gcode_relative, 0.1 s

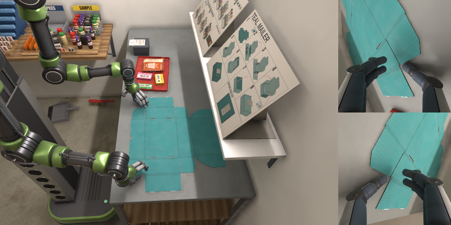R 436 -212 850, 47 46 -76, 53 54 66, 33, tips 0 -25 145, 12 25 146, -12 25 146. L 439 203 851, 47 -46 -75, -53 54 -66, 34, tips 0 26 145, 12 -25 147, -12 -25 147. Base. Camera 517 -656 1806, 6 64 -77, 100 -6 2

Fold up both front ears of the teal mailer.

T1 G91 G1 X-0.2 Y0.8 Z0.7 A0.0 B0.0 C0.0 S37.6
T2 G91 G1 X0.1 Y-0.8 Z0.8 A0.0 B0.0 C0.0 S44.3
